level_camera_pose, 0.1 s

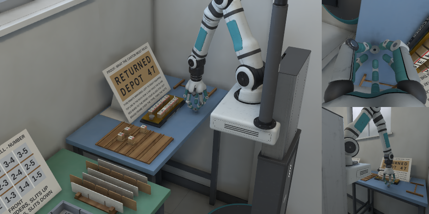R 170 1174 1980, 1 100 1, -44 0 90, 40, tips 0 -28 146, 26 -9 147, 16 23 146, -16 22 146, -27 -9 146. Base. Camera 1220, 0 51 86, 100 1 0
R542793745501600501456500590040t500500500i500500500m500500500r500500500l500500500 B500500500

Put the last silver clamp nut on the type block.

R543794745500600501456499590040i500501500
